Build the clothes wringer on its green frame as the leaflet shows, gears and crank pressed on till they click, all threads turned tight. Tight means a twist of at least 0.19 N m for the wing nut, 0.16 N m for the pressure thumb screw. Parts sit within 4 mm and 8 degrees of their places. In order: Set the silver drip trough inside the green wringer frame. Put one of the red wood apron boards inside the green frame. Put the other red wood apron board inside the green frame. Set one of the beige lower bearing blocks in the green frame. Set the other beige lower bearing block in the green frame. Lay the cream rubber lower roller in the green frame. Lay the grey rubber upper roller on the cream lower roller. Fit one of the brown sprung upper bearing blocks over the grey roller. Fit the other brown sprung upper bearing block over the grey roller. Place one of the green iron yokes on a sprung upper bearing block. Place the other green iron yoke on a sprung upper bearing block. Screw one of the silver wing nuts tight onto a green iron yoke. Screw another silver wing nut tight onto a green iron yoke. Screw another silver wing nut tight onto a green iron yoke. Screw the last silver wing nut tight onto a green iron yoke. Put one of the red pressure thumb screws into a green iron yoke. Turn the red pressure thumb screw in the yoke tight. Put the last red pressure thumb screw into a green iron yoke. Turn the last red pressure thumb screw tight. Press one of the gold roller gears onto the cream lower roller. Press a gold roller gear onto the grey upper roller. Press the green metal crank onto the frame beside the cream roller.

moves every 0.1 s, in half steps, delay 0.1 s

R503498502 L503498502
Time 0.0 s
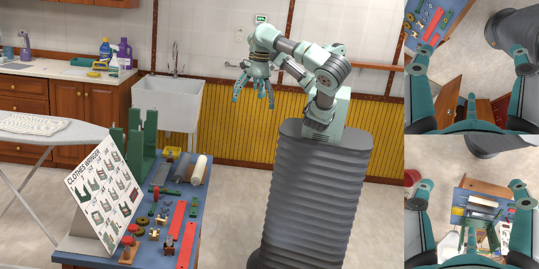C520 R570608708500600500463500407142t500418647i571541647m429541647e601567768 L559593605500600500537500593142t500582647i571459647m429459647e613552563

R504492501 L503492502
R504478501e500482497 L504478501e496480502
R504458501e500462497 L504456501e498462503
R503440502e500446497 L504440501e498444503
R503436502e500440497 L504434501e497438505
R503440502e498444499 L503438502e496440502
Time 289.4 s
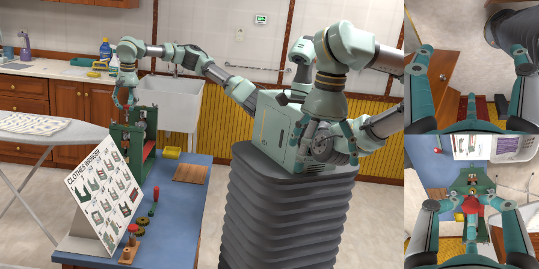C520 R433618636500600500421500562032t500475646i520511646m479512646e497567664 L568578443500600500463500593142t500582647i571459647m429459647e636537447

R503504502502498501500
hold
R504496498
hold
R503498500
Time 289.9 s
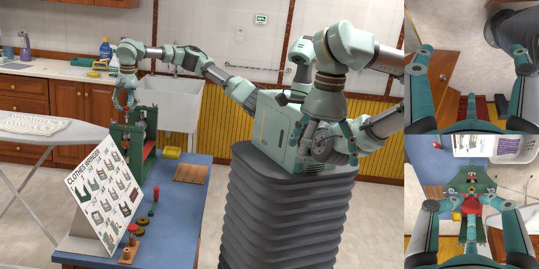C520 R433620637500600500419500559032t500475646i520511646m479512646e497568664 L568578443500600500463500593142t500582647i571459647m429459647e636537447

R501500498
R501506498501500498500
R501510498
R501510498
R503510500
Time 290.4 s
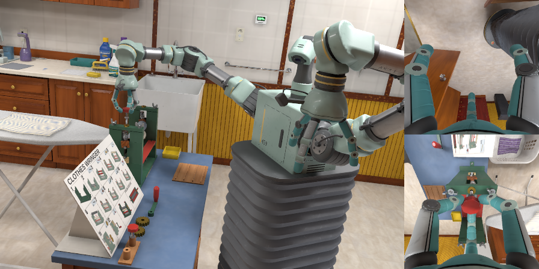C520 R432622637501600501419500559032t500475646i520511646m479512646e497569664 L568578443500600500463500593142t500582647i571459647m429459647e636537447

R503510500
R504508501
hold
hold
hold
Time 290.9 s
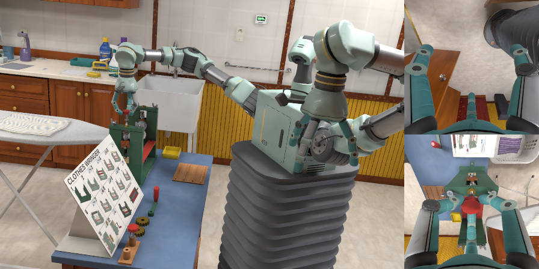C520 R432624637501600501419500559032t500475646i520511646m479512646e496570664 L568578443500600500463500593142t500582647i571459647m429459647e636537447

hold
hold
R503496500
R504496498
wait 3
R503508500
R503518500
R504526501
R503524500500500497500
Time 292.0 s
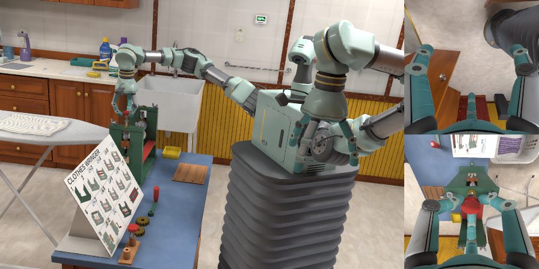C520 R433626636501600501419500559032t500475646i520511646m479512646e496571664 L568578443500600500463500593142t500582647i571459647m429459647e636537447

R503516500
R503508500
Rt500508497i490493496m511492495
Rt500509497i488492495m513491494
Rt500511496i487491494m514490493
R504502498500502500500t500514494i483489491m518488490
R503502500500516500500t500518491i477485487m524484485
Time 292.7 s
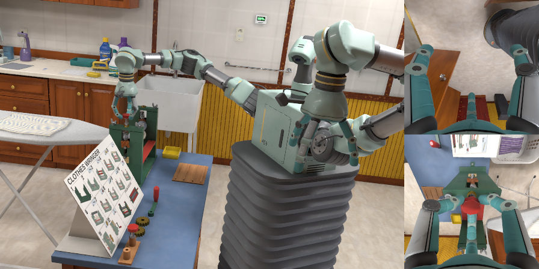C520 R433629636502600501419501559032t500476646i520512646m479512646e496572664 L568578443500600500463500593142t500582647i571459647m429459647e636537447

R503502500500538500500t500519491i476485486m525484485
R503502500500576500500
R503502500500608500500
R503502500500632500500
R504502501500640500500
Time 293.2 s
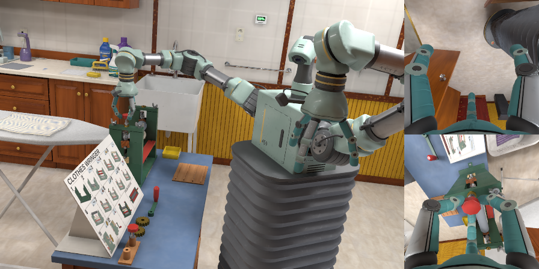C520 R432629637502600500445501584031t500477645i520511646m479512646e496573665 L568578443500600500463500593142t500582647i571459647m429459647e636537447

R504502501500644500500
R504502501500644500500
R504502501501644498500
R504502501501644498500
R504502501500644500500
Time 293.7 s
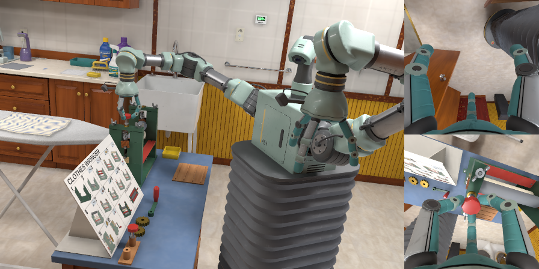C520 R433629637501600498544501590031t500477645i520511646m480512646e496576667 L568578443500600500463500593142t500582647i571459647m429459647e636537447

R506502499500644500500
R506502499500644500500
R506502499498644499500i475487486m524483485
R506502499500644500500
R506502499500644500500
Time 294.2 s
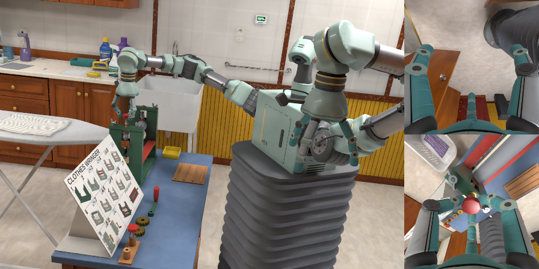C520 R433629637499600498600501507031t500476645i520511646m480512646e497579668 L568578443500600500463500593142t500582647i571459647m429459647e636537447

R506502499501644498500
R506502499500644497500
R504502498498644499500e492508494
R504502498500644500500
R504502498500644500500
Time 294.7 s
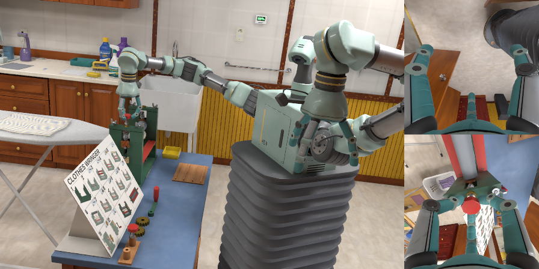C520 R433629637498600500556501417031t500476645i520511646m479511646e496582668 L568578443500600500463500593142t500582647i571459647m429459647e636537447

R504502498500644500500
R504502498498646499500
R504502498500644500500
R503502500500644497500
R503502500501644498500
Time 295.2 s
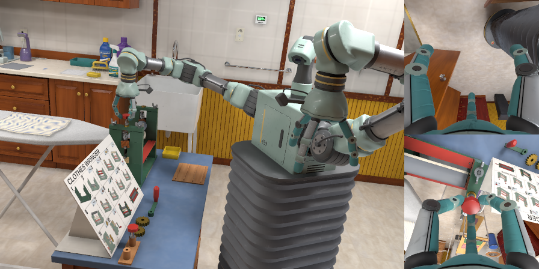C520 R433629636498600502456501410031t500476645i519511646m479511646e495584668 L568578443500600500463500593142t500582647i571459647m429459647e636537447

R503502500500644500500
R503502500500638500500
R503502500500598500500i477487487
hold
R504502498500518500500
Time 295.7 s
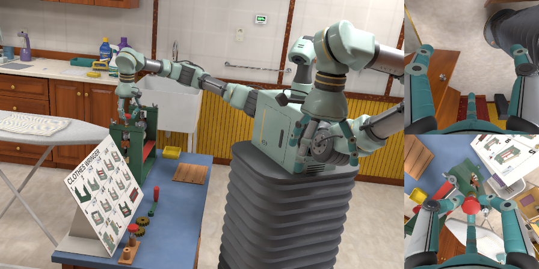C520 R433629636500600502401501487031t500476645i519511646m479511646e494587666 L568578443500600500463500593142t500582647i571459647m429459647e636537447

hold
hold
hold
R506502499500498500500t500515494i482490491m520488489
R506502499501488498500t500505498i494496497m507496497
R506500499501446498500t500499500i501500500m499500500
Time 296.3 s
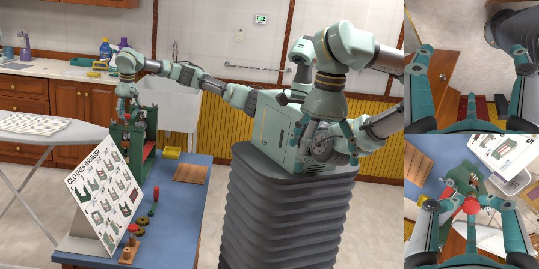C520 R433629636500600502400500494031t500476645i519511646m479512646e494587666 L568578443500600500463500593142t500582647i571459647m429459647e636537447

R504500501500400500500t500498500i502500500m499501500
R504498501498366499500t500497500i503500500m499501500
R503496502498352499500i502501500m500501500
R503494502500350500500
R502494501500350500500e504480501
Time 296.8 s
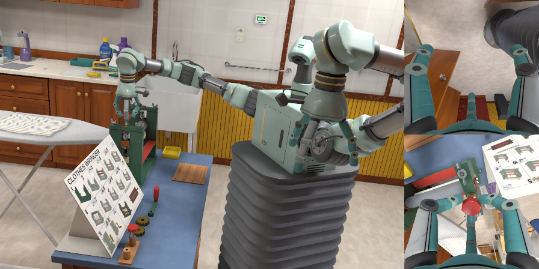C520 R433629636500600502426501433038t500473645i522513646m475513646e494585667 L568578443500600500463500593142t500582647i571459647m429459647e636537447

R503494500499350502500i502501500m500501500
R503496500500350500500t500499501i503501500m499501500
R503498500500350500500t500498501m499501500
R502498501500350500500m499501500
R502496501500348500500
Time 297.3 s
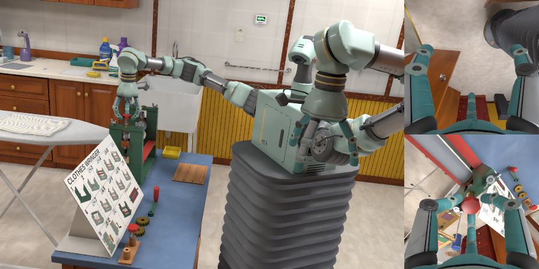C520 R433629636498600501527501404041t500472646i525514646m475514646e496582668 L568578443500600500463500593142t500582647i571459647m429459647e636537447

R502496501499348502500t500499500
R504496501499348502500
R504496501500350500500
R503496500500350500500
R503498500500350500500
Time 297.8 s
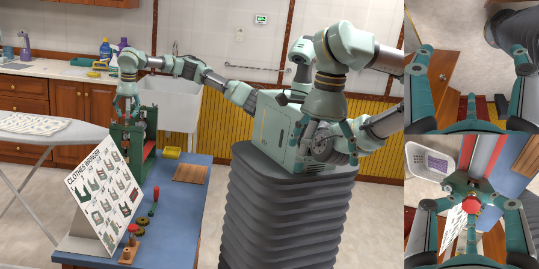C520 R433629637499600498598501481043t500470646i525514646m474515646e497580668 L568578443500600500463500593142t500582647i571459647m429459647e636537447

R502498501500350500500i501501500
R502498501500348500500
R502496501500348500500
R503498500500348500500
R503496500500350500500
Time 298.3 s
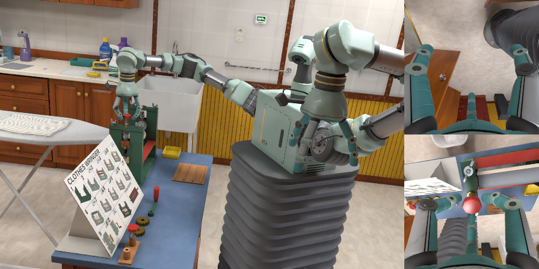C520 R433629637501600499561501580044t500470646i526515646m474515646e496577667 L568578443500600500463500593142t500582647i571459647m429459647e636537447

R503496500498350499500e495482487
R503496500498350499500
R503496500498350499500
R503498500499348502500
R503498500499356502500
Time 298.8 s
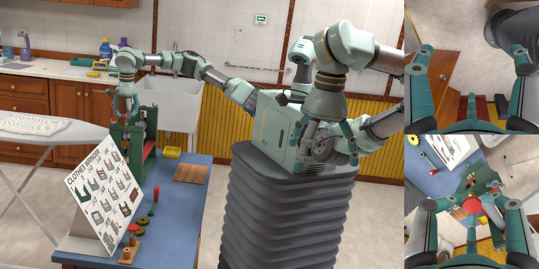C520 R433629636503600500456501590044t500470646i526515646m474515646e496574665 L568578443500600500463500593142t500582647i571459647m429459647e636537447

R503498500500398500500
R502498501500446500500
R503496500
hold
hold
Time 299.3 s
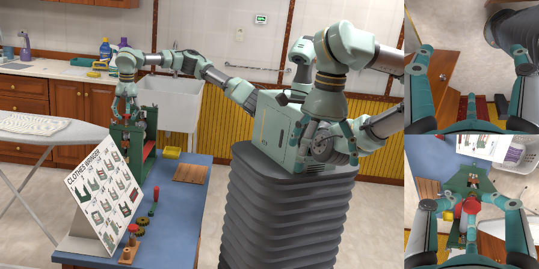C520 R433629636502600501409501542044t500470646i526515646m474515646e496572665 L568578443500600500463500593142t500582647i571459647m429459647e636537447

R502496501500504500500t500503500i497499500m503498500
R502498501500506500500t500510500i491495500m508495500
R503498500500514500500t500505499i494497499m507496498
R503498500500526500500t500501500i499499500m501500500
R503498500500564500500t500506498i493496497m509495497
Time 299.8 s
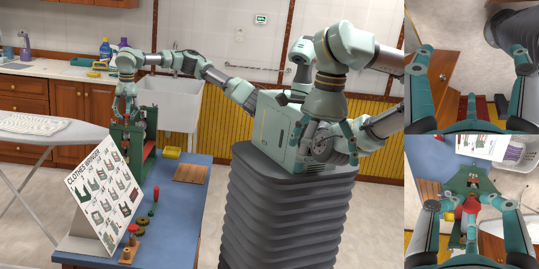C520 R433629637502600501412501547035t500475646i522513646m478513647e496572665 L568578443500600500463500593142t500582647i571459647m429459647e636537447

R503498500500604500500t500514494i482490492m518488491
R503498500500634500500t500515494i481490491m519487490
R504498501500646500500
R504496501500648500500t500514494i481491491m519487490
R504496501500648500500t500516493i479490489m521485488
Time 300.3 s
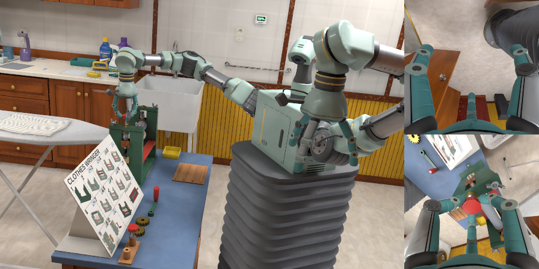C520 R433629636502600499473501596032t500477646i521512646m480513646e496574665 L568578443500600500463500593142t500582647i571459647m429459647e636537447

R504496501500648500500t500518492i476488487m523483486
R504496501500650500500t500520491i475488486m524483485 L504498501
R506496499500650500500t500520490i474488485e499506502
R506496499500650500500m524483484
R506496499500648500500m524482484
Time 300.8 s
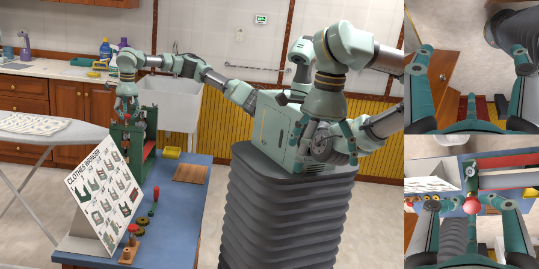C520 R433629637500600498573501568031t500477646i521511646m480513646e496577667 L568578443500600500463500593142t500582647i571459647m429459647e636537447

R506496499501648498500
R504496498501648498500
R504496498501650498500
R504496498500650500500
R504496498500650500500
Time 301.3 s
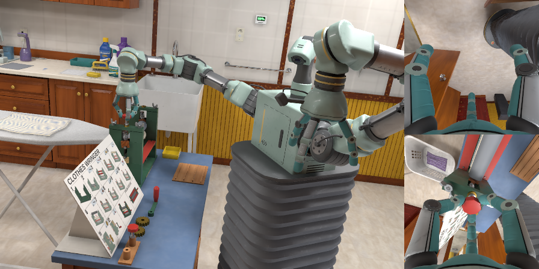C520 R433629637499600499594501467031t500477646i521511645m480512646e497579668 L568578443500600500463500593142t500582647i571459647m429459647e636537447

R504496498500648500500
R504496498500648500500
R504496498500648500500
R504496498500648500500
R504496498500650500500
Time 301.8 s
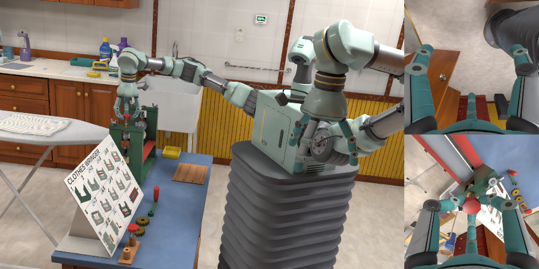C520 R433629637498600501514501401031t500477646i520512645m479512646e496582668 L568578443500600500463500593142t500582647i571459647m429459647e636537447

R504496498500650500500i475489486
R503496500500650500500
R503496500500648500500e490508490
R503496500500648500500
R503496500500640500500
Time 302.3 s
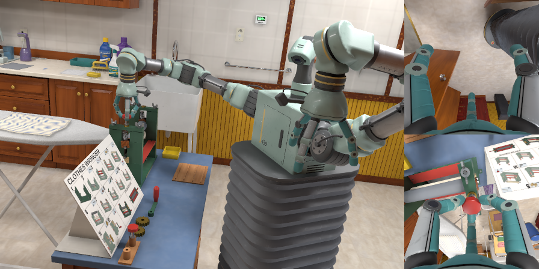C520 R433629637500600502418501442031t500477646i520512645m479512646e495585667 L568578443500600500463500593142t500582647i571459647m429459647e636537447

R503496500500600500500
R503496500500554500500
hold
hold
hold
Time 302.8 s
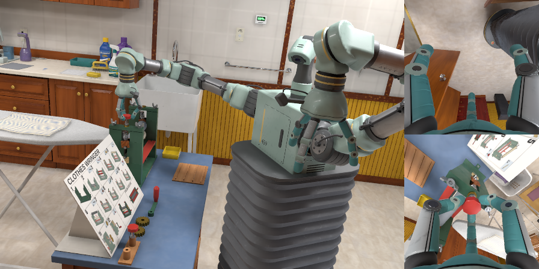C520 R433629636501600502400501494031t500477646i520512645m479512646e494586666 L568578443500600500463500593142t500582647i571459647m429459647e636537447

R503496500500496500500t500515493i481491490m519486489
R503496500500488500500t500505498i493497497m507495497
R503496500500446500500t500499500i501500500m499500500
R504496501500400500500t500498500i502501500m499501500
R504498501500366500500t500497500i503501500m498502500
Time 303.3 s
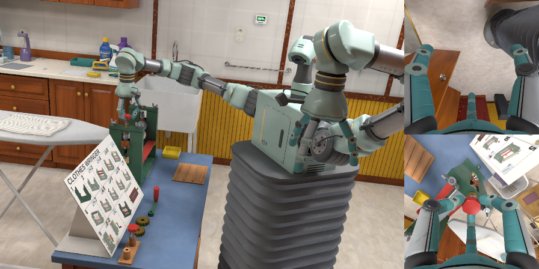C520 R433629636501600502402501478035t500475646i521513646m477512647e494586666 L568578443500600500463500593142t500582647i571459647m429459647e636537447

R503498502500354500500
R503498500498350499500i502501500
R502496501498350499500
R503496500498348499500t500498500m499501500
R503498500499350502500i501500500
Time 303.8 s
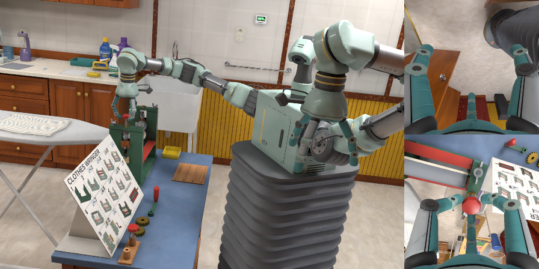C520 R433629637499600501473501404040t500473646i524514646m475514647e495584667 L568578443500600500463500593142t500582647i571459647m429459647e636537447

R503498500499348502500i502500501
R503498500499350502500t500499501
R503496502500350500500
R502496501500350500500e502478494
R502496501500348500500
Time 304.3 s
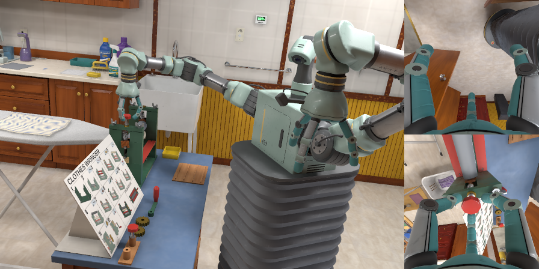C520 R433629637498600499574501433043t500470647i526515647m474515647e496581668 L568578443500600500463500593142t500582647i571459647m429459647e636537447

R503496500500348500500
R503496500499348502500
R503496500499350502500
R503498500500350500500
R502498501500350500500
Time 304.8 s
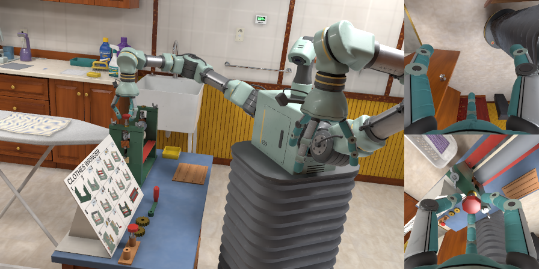C520 R433629636500600498593501536043t500470647i526515647m474515647e497578668 L568578443500600500463500593142t500582647i571459647m429459647e636537447

R503498500500348500500
R503498500499348502500
R503496500499348502500
R503496500500350500500
R502496501500350500500
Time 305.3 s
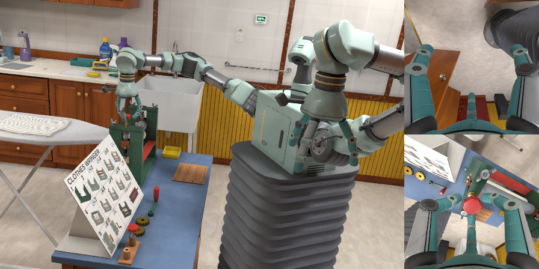C520 R433629636502600499509501600043t500470647i526515647m474515647e496575666 L568578443500600500463500593142t500582647i571459647m429459647e636537447

R502498501500350500500
R503496500500348500500
R503498500500356500500
R503496500500398500500
R503496500500446500500
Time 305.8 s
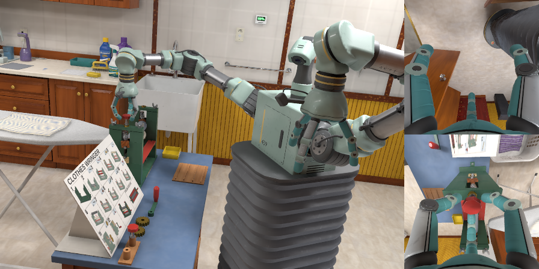C520 R433629636502600501416501554043t500470647i526515647m474515647e496573665 L568578443500600500463500593142t500582647i571459647m429459647e636537447

hold
hold
hold
R502498501500504500500t500505500i496498500m504498500
R502498501500506500500t500506500i495498500
R504498501500514500500t500506500i495498500m504498500
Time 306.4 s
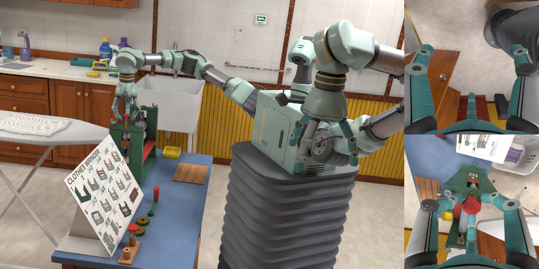C520 R433629636502600502409501542039t500473647i524514647m476514647e496572665 L568578443500600500463500593142t500582647i571459647m429459647e636537447

R504498501500526500500t500506500i495497500m504498500
R504498501500564500500t500505498i495497498m505497498
R502498501500604500500t500512494i484491492m515490492
R502498501500634500500t500519490i475486485m524484486
R502498501500646500500t500521489i472485483m525483484
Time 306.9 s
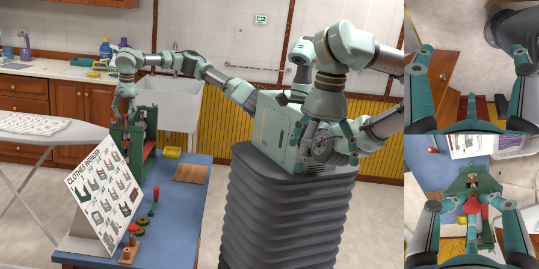C520 R433629636502600501434501576032t500477646i522512647m479513646e496573665 L568578443500600500463500593142t500582647i571459647m429459647e636537447

R504496501500648500500m525484485
R504496501500650500500
R504496501502650501500
R504496501502650501500m524484485e500504503
R504496501502648501500
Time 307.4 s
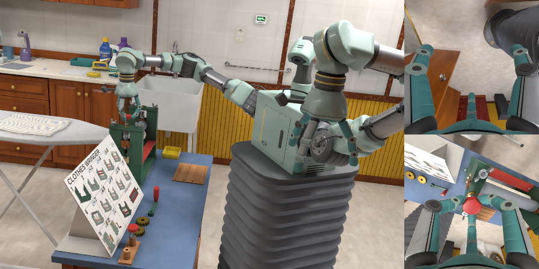C520 R433629636502600499537501593031t500478646i521512646m480513646e496576666 L568578443500600500463500593142t500582647i571459647m429459647e636537447

R504496501500648500500
R506496499500648500500
R506496499500650500500
R506496499500650500500
R506496499500650500500
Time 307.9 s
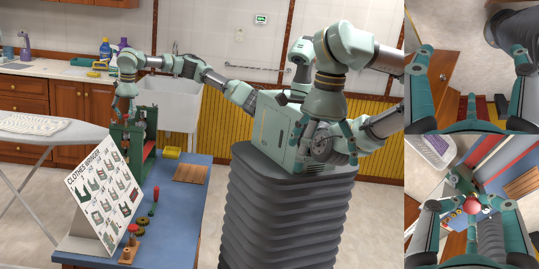C520 R433629637499600498599501510031t500477646i521511646m480512646e497578668 L568578443500600500463500593142t500582647i571459647m429459647e636537447

R506496499500648500500
R506496499500648500500i473487484
R504496498500648500500
R504496498500650500500
R504496498500650500500
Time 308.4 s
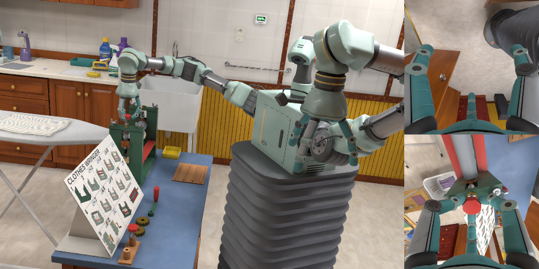C520 R433629637498600500555501417031t500477646i521512646m479512646e497581669 L568578443500600500463500593142t500582647i571459647m429459647e636537447

R504496498500650500500
R504496498500648500500
R504496498500648500500
R504496498500648500500
R504496498500650500500
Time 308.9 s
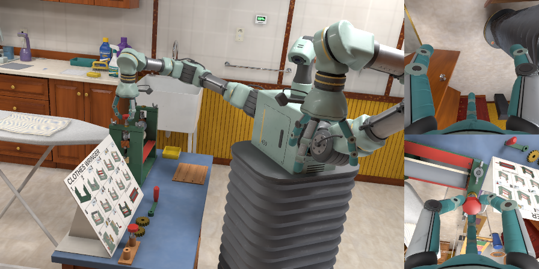C520 R433630637499600502451501413031t500477646i521512646m479512646e495584668 L568578443500600500463500593142t500582647i571459647m429459647e636537447

R503496500500650500500
R503496500500642500500e490508490
R503496500500600500500
hold
R503496500500516500500
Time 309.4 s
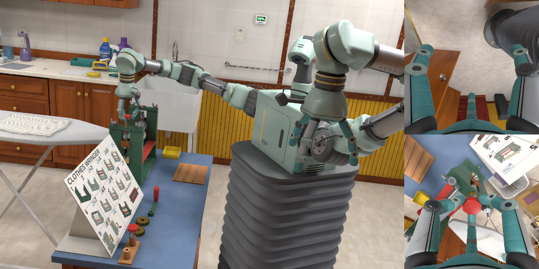C520 R433630637501600502401501490031t500478646i521512646m479512646e494586667 L568578443500600500463500593142t500582647i571459647m429459647e636537447

hold
hold
R503496500500498500500t500516493i479489489m519487490
R503496500500488500500t500505498i492496497m507495497
R503496500500448500500t500499500i501500500m499500500
R503496500500400500500t500498500i502501500m499501500
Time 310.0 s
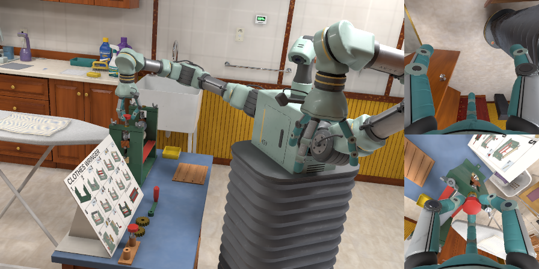C520 R433629637501600502400501492032t500477646i521512646m479512646e494586666 L568578443500600500463500593142t500582647i571459647m429459647e636537447

R503496500499366502500t500497500i503501500m498502500
R503496500499352502500t500497500i503502500m498502500
R503498500500350500500m498502500
R504498501500350500500t500498500m499501500
R503498502500350500500t500498500i501500500
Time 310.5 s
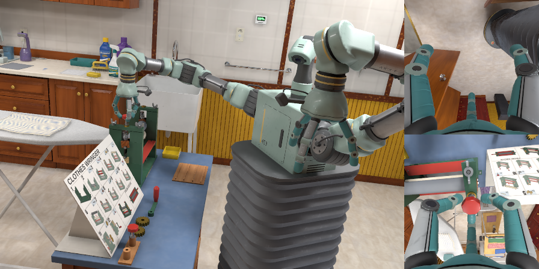C520 R433629636499600502443501418041t500472647i524515646m475514646e495584667 L568578443500600500463500593142t500582647i571459647m429459647e636537447

R502496501500350500500i501500500
R502498501500348500500
R503496500500348500500
R503498500500348500500m499500500
R503496500500350500500
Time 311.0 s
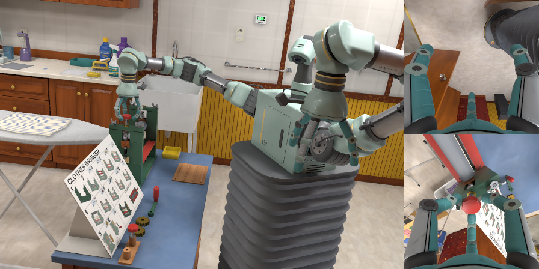C520 R433629636498600500549501413043t500471647i526515647m475515646e496582668 L568578443500600500463500593142t500582647i571459647m429459647e636537447

R502498501500350500500e502480494
R503496500500350500500
R503496500500350500500
R503496500500350500500
R502498501500348500500
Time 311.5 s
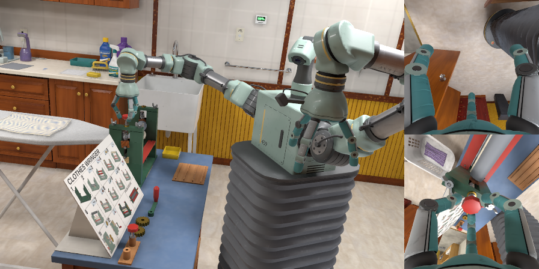C520 R433629636499600498600501504043t500471647i526515647m474515646e497578668 L568578443500600500463500593142t500582647i571459647m429459647e636537447

R502498501499348502500
R503496500498348499500
R504496501498350499500
R503496500500350500500
R503498500499350502500
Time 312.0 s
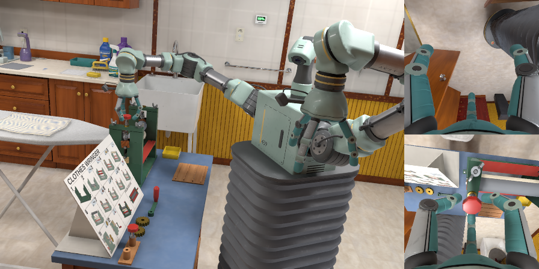C520 R433629636502600498540501591043t500471647i526515647m474515646e496576666 L568578443500600500463500593142t500582647i571459647m429459647e636537447

R503498500499348502500
R503498500500348500500
R503496500500348500500
R502496501500358500500
R503496500500398500500
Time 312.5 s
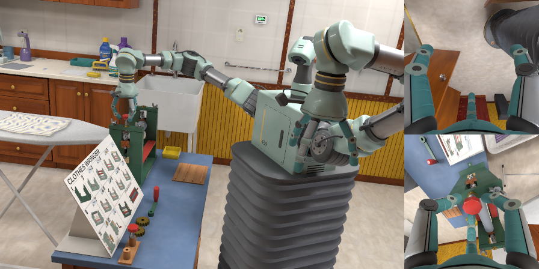C520 R433629636502600500436501577043t500471647i526515647m474515646e496573665 L568578443500600500463500593142t500582647i571459647m429459647e636537447

R503496500500446500500
hold
hold
hold
R502498501500502500500t500504500i496498500m504498500
R502498501500506500500t500505500m509495500
